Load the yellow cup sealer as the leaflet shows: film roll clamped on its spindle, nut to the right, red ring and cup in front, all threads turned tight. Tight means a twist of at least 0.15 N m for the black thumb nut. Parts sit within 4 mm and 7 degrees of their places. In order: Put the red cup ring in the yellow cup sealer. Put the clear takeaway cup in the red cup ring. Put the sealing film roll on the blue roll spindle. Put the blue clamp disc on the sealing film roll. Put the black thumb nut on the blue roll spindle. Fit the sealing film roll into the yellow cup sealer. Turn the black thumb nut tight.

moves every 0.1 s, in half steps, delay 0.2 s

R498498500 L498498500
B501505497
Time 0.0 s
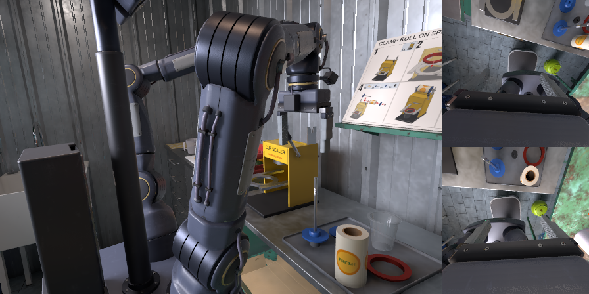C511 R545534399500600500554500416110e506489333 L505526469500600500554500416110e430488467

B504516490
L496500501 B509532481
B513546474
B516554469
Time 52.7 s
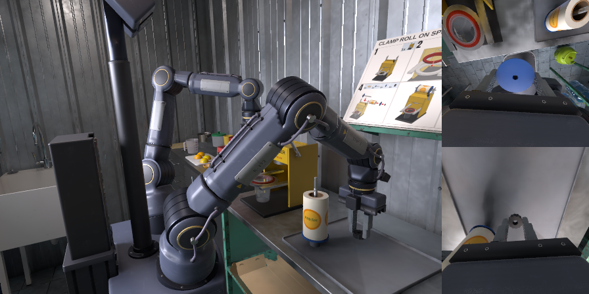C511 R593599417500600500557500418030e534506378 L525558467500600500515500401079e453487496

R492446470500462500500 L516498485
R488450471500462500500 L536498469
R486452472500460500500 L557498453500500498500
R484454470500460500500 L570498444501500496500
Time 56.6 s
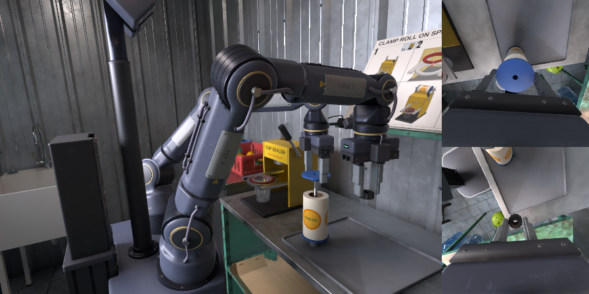C511 R581562393500600500599500515030e509494363 L566566436500600500515500401079e495508469

L498544500
L498558502
L496552501
L496542501
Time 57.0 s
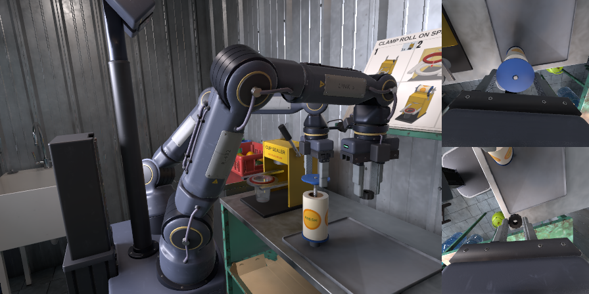C511 R581562393500600500599500515030e509494363 L566572436500600500515500401079e495509469

L496532501500500500528
L498516502
hold
L498498502
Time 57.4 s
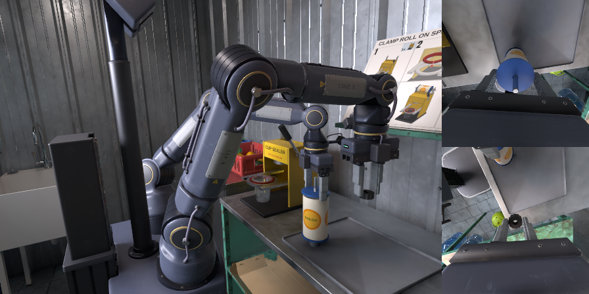C511 R581562393500600500599500515030e509494363 L566581436500600500515500401079e496510470

hold
hold
hold
hold
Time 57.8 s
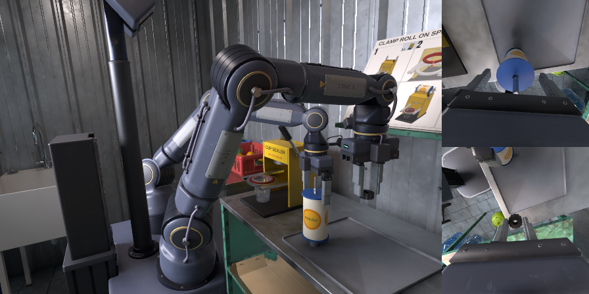C511 R581562393500600500599500515030e509494363 L566581436500600500515500401107e496510470

R493496513500488500500 L484492499498506489500
R489496524500474500500 L468484497495512476500
R484496533498464498500 L451476497492516470500
R484496537500460498500 L445478500493516466500
R486496538500460500500 L444484502493516466500
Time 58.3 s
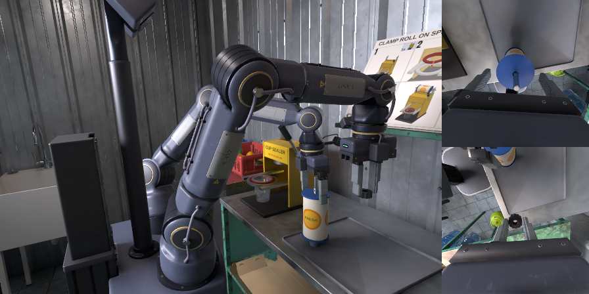C511 R580562396499600500597501526030e509494363 L562579436510599498509497400107e487501474

R488496536500462500500 L446490502493518466500
R487496538500460500500 L450498505493518468500
R486496538500460500500 L453506508493516468500
R486498536500460500500 L459514509493516466500
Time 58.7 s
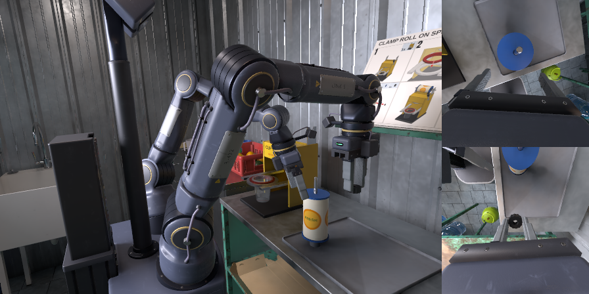C511 R577562403500600500585500552030e510494364 L552576436533594490495492400107e470491482

R486498538500460500500 L463522510491516465500
R486498538500460500500 L473528512491518465500
R486496538500460500500e514506501 L481534512493518466500
R486496534500462498500 L490538510492516470500
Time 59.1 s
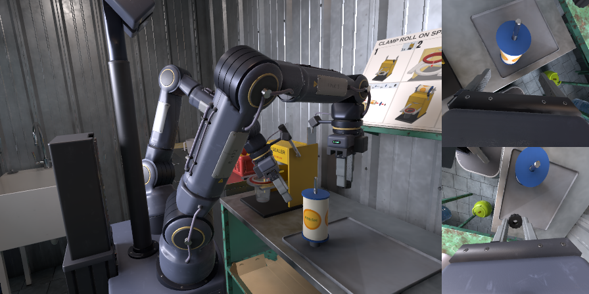C511 R574561412500600500564500577030e512495365 L544581438555581479479489403107e458487484

R487498532500464500500 L496540507492516472500e492504388
R486498534502464500500 L512538511492516470500e517520375
R488498536502462500500 L530534513493516466500e548538384
R487500538500460498500 L543530511492516463500
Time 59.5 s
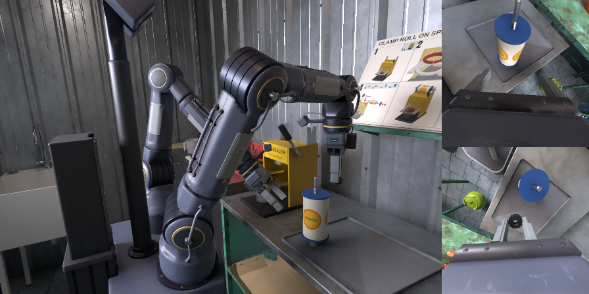C511 R572561418500600500545500589030e515496366 L543588439566569470467490406107e457488465

R485500540500460500500 L550524505492516463500
R483498539500462500500 L558516496492516463500
R484498537500462500500 L564510488493516466500
R486500536500460500500 L564506479494512472500
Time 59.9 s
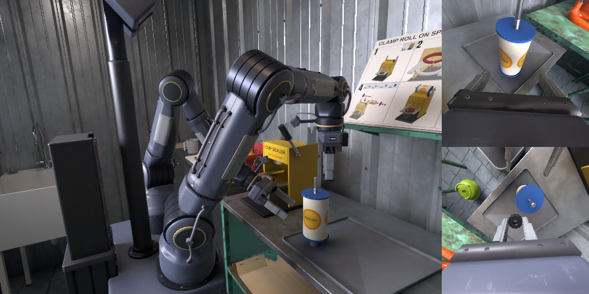C511 R569561426500600500515500599030e518497368 L554595441577547457453496412107e474499450

R486500534500460500500 L555502475496508483500e545542481
R487500532500462500500 L542498475498504491500e522526484
R487500530500468498500 L536496475e513516488
R491500521500480498500 L524496485e508508493
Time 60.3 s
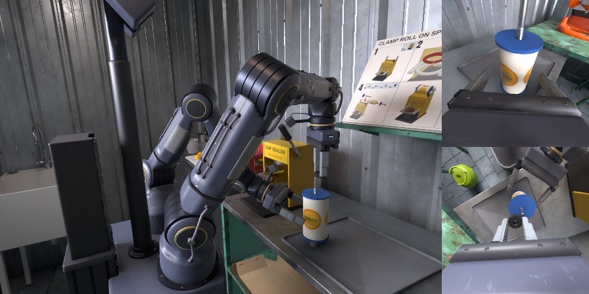C511 R567562433500600500490500599030e521498370 L565596437580535451448500415107e485508446

R494500509500490500500 L510498494
hold
hold
R498498502 L498498502500500500493
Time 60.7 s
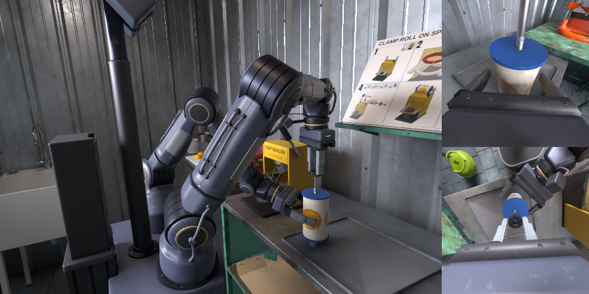C511 R566562436500600500477500597030e522499371 L569596434580534451447500415107e486509445

hold
L498498502500500500493
hold
L496498501500500500493
hold
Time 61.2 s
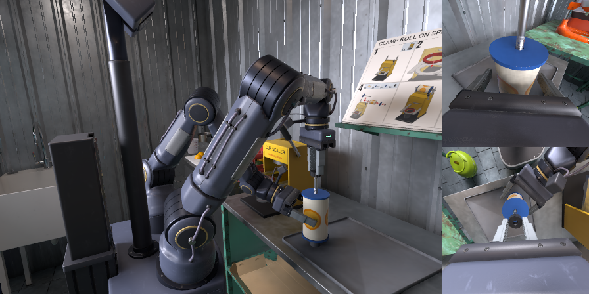C511 R566562436500600500477500597030e522499371 L569596434580534451447500415100e486509445

hold
L498498500500500500493
hold
L498498500498500500493
L498498502
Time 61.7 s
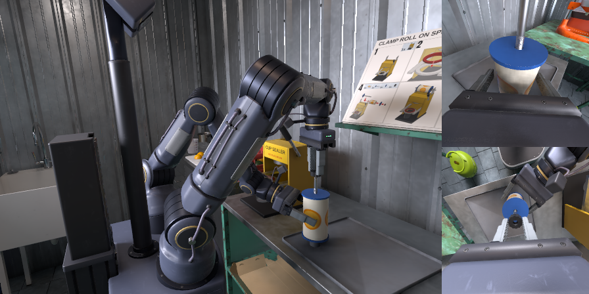C511 R566562436500600500477500597030e522499371 L569596434580535451447500415093e485509445

L498498502500500500493
L498498502
L498498502500500498493
hold
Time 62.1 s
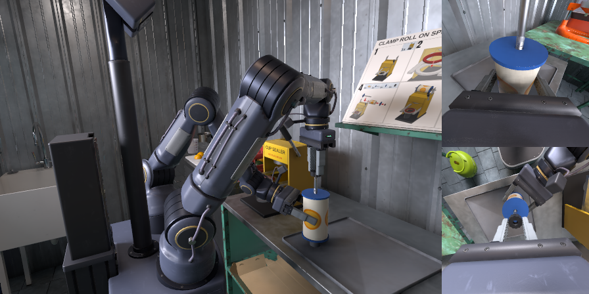C511 R566562436500600500477500597030e522499371 L569596434580534451447500415079e485509445

L498500502500500500493
hold
L498500502500500500493
hold
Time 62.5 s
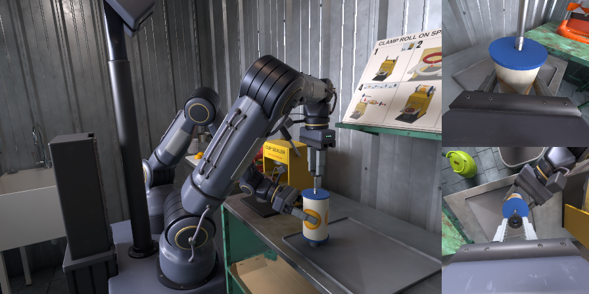C511 R566562436500600500477500597030e522499371 L569596434580534450447500415072e486509445

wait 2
R498504502
R498508502
R498512502
R498510502
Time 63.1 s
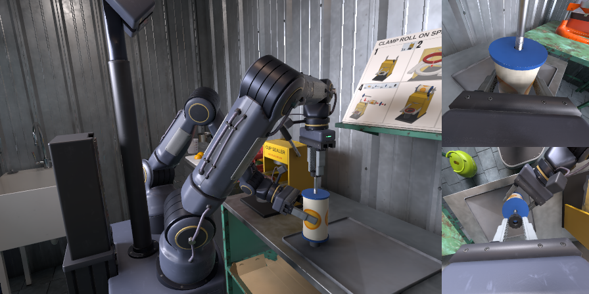C511 R566563436500600500477500597030e523499371 L569596434580534450447500415072e486509445

R498510502
R498510502
R498512502
R498512502
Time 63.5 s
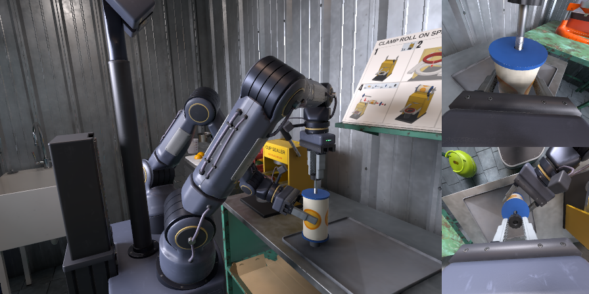C511 R566566436500600500477500597030e523499371 L569596434580534450447500415072e486509445

R496510501
R498510502
R498510500
R498510500
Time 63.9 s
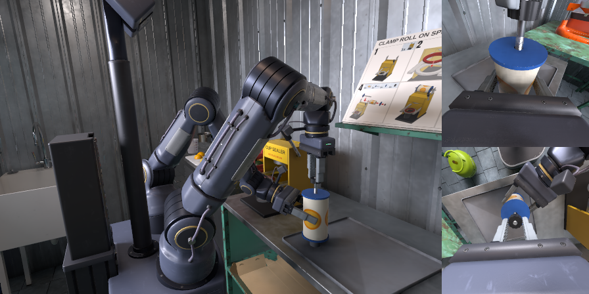C511 R566568436500600500477500597030e524499371 L569596434580534450447500415072e486509446

R496510501
R498512502
R498512502
R498510502
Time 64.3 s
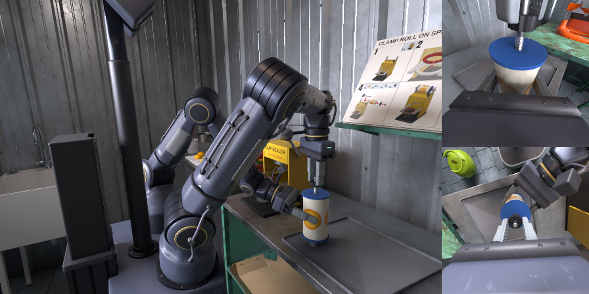C511 R566571436500600500477500597030e524500371 L569596434580534450447500415072e486509445

R498510502
R498510502
R498510500
R496510501
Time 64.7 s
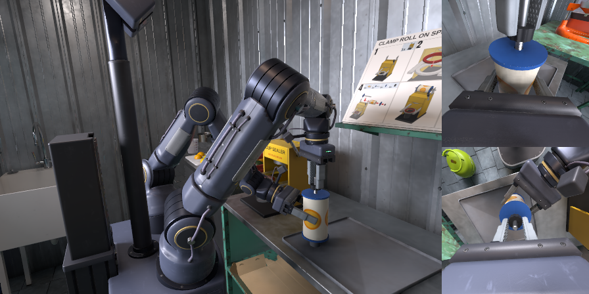C511 R566573436500600500477500597030e525500371 L569596434580534450447500415072e486509445

R496512501
R498510502
R498508502
R498498502 L498498502500500500500
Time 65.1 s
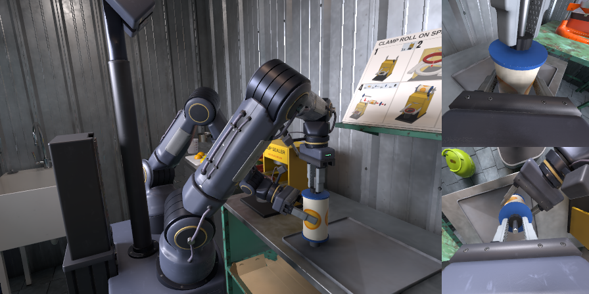C511 R566575436500600500477500597030e525500371 L569596434580534450447500415072e486509445

hold
hold
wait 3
R498498502500544500500
R498498502500588500500
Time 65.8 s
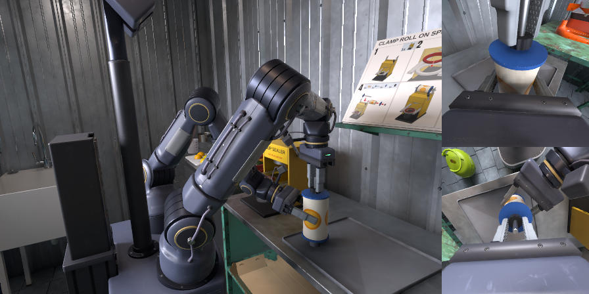C511 R566575436500600500477500597030e525501371 L569596434580534450447500415072e486509446

R498498502500612500500
R498498502500614500500
R498498502500614500500
R498498502500614500500
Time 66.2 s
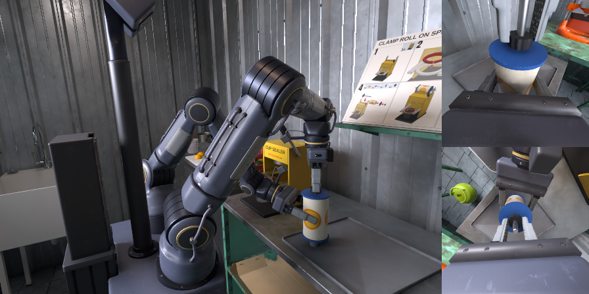C511 R566575436500600500544500590030e523498374 L569596434580534450447500415072e486509446

R498498502500612500500
R498498502500614500500
R498500502500612500500
R496500501500614500500
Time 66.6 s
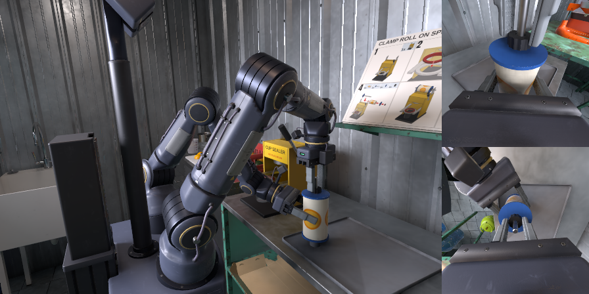C511 R566575436500600500595500531030e520496376 L569596434580534450447500415072e486509446

R496500501500616500500
R498498502500612500500
R498498502500612500500
R498500502500612500500
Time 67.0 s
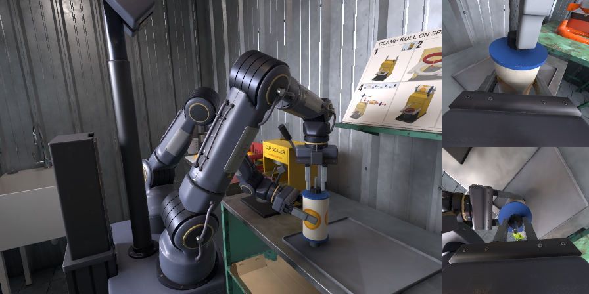C511 R566575436500600500583500445030e517494379 L569596434580534450447500415072e486509446

R498500502500612500500
R498500502500612500500
R498500502500612500500
R498500502500614500500
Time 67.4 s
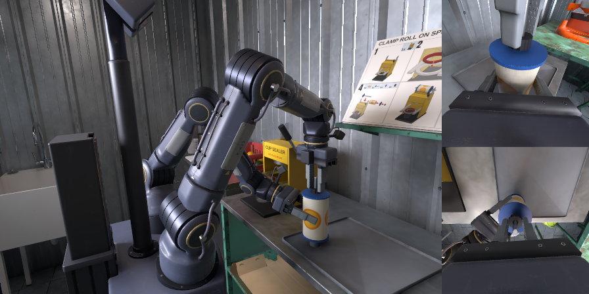C511 R566575436500600500529500404030e516493381 L569596434580534450447500415072e486509446

R498500502502614500500e496498507
R498500502502614500500
R498500500500614500500
R498500502500614500500
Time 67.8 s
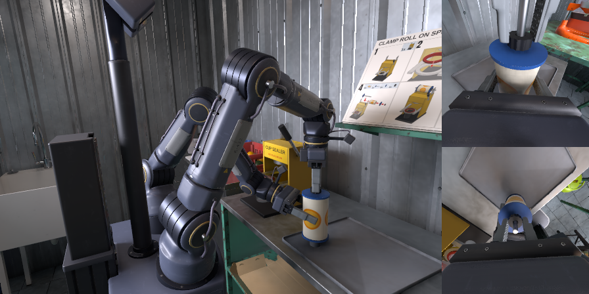C511 R566575436499600500451500413030e514492383 L569596434580534450447500415072e486509446

R498500502500616500500
R498500502500612498500
R498500500500612500500
R498500500500606500511
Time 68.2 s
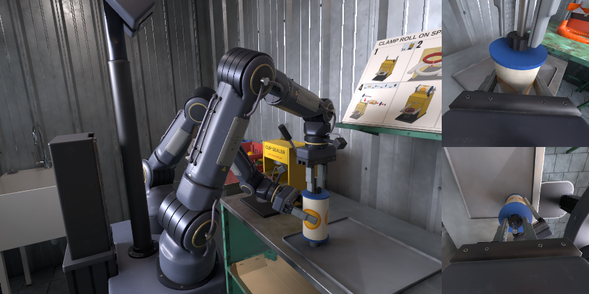C511 R566575436500600500403500474030e512491386 L569596434580534450447500415072e486509446

R498500502500572500500
hold
R496498501500506500500
hold
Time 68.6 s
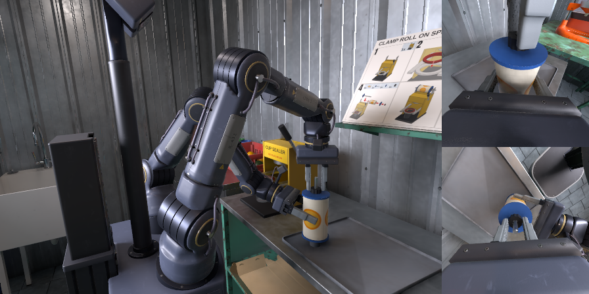C511 R566575436500600500403500524041e510490388 L569596434580534450447500415072e486509446

R498498500
R498498500500492500500
R498498502500454498500
R498498502500414498500
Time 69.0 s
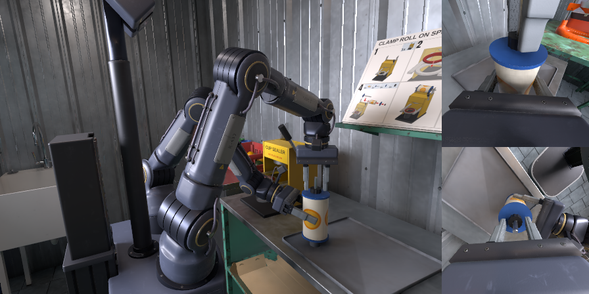C511 R566575436499600500403499523041e511490388 L569596434580534450447500415072e486509446

R498500500500390500500
R498500500500386500500
R498500502500386500500
R496498501500384500500
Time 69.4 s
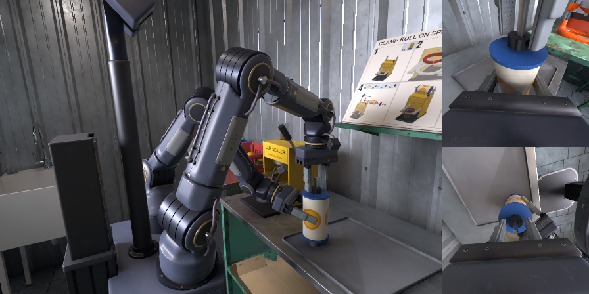C511 R567575436500600501410500457041e512491385 L569596434580534450447500415072e486509446

R496498501500386500500
R498498500500386500500
R498500502500386500500
R498500502500384498500
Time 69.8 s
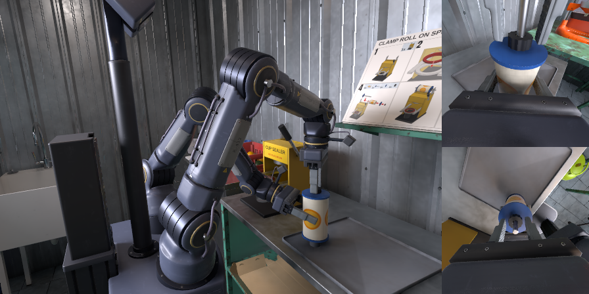C511 R566575436499600500478500402041e514492383 L569596434580534450447500415072e486509446

R498500502500384498500e516508485
R498498500500386500500
R498500500498386500500
R496498501500386500500
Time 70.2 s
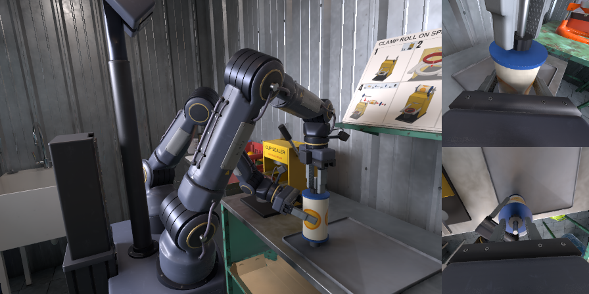C511 R567576436500600500556500417041e517494380 L569596434580534451447500415072e486509446

R496498501500386500500
R498498502500388500500
R498500502500388500500
R498500502500388500500
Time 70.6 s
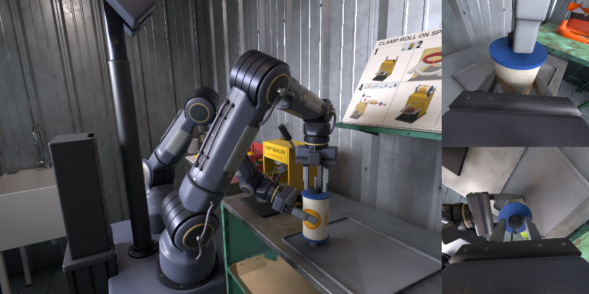C511 R566576436500600500596500473041e519495378 L569596434580534451447500415072e486509446

R498500502500386498500
R496498501500386498500
R496498501500386500500
R498500502500386500500
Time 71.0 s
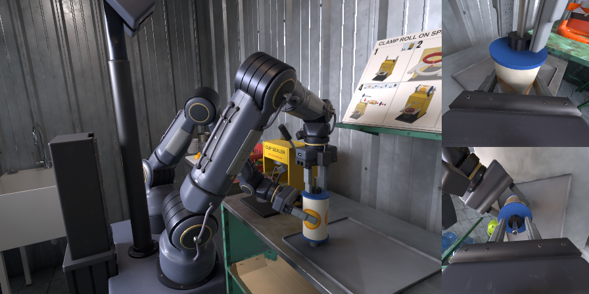C511 R566576436500600500580500559041e521496375 L569596434580534451447500415072e486509446

R498500502500388500500
R498498500500386500500e518516483
R498498500500386500500
R498500500500392500500
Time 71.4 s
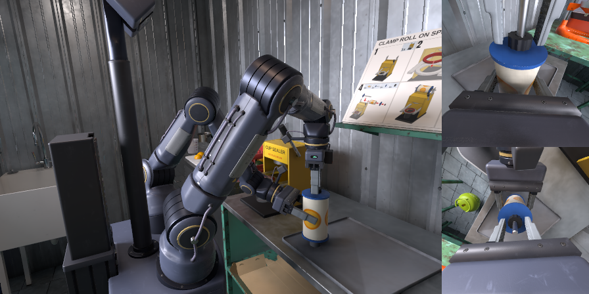C511 R566576436500600500523500597041e524499373 L569596434580534450447500415072e486509446

R496500501500432498500
R496498501500470498500
hold
R498498502500500500493
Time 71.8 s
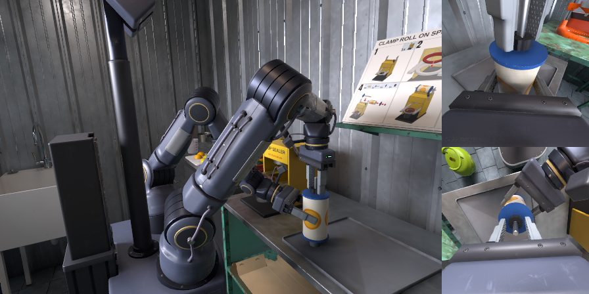C511 R566576436500600500472500596041e525501371 L569596434580534451447500415072e486509446

hold
R498498502500502500493
hold
R498498502500500500493
hold
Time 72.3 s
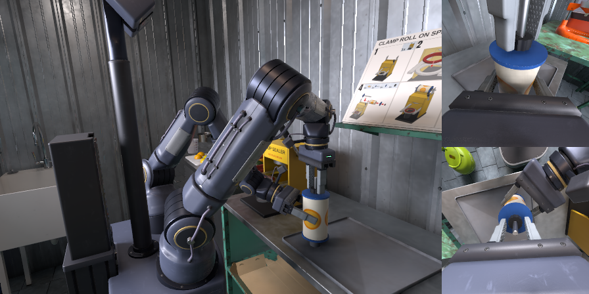C511 R566576436500600500473500596034e525501371 L569596434580534451447500415072e486509446

R498498502500500500493
hold
R498498502500500500493
hold
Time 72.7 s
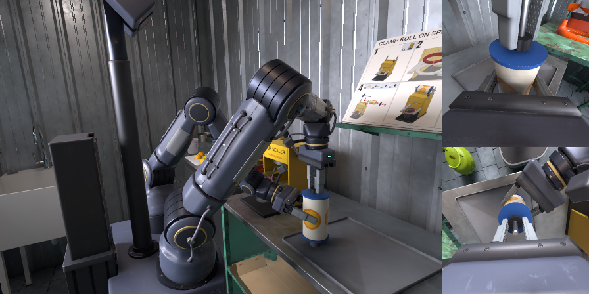C511 R566576436500600500473500596030e525501371 L569596434580534450447500415072e486509446

hold
R498498502500544500500
R498500502500590500500
R496500501500614500500
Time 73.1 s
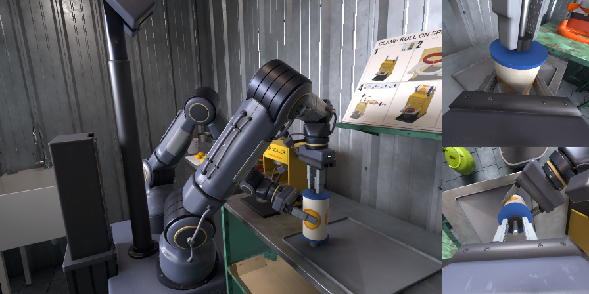C511 R566576436500600500474500597030e525500371 L569596434580534451447500415072e486509446

R496500501500614500500
R498500502500614500500
R498500502500612500500
R498500502500616500500
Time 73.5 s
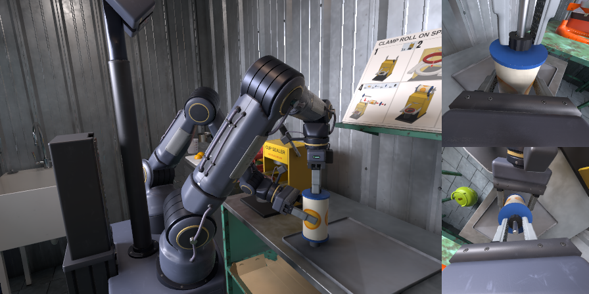C511 R566576436500600500558500582030e522498374 L569596434580534450447500415072e486509446

R498500502500616500500
R498500502500612500500
R498500502500612500500
R498500502500612500500
